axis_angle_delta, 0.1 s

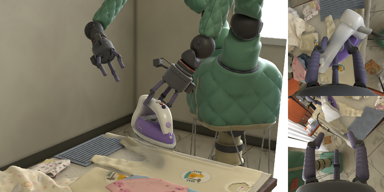R 537 172 239, -23 81 -54, 95 30 5, 67. L 445 445 183, 59 -13 -80, -36 -93 -12, 49. Camera 740 1792 585, -18 -95 -26, -98 19 1

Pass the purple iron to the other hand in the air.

right position: 0.9 4.9 0.3; rotation: -0.92 -0.27 0.27 7.4
left position: 2.9 -2.6 0.2; rotation: -0.01 0.00 -1.00 12.0; gripper: 4.0
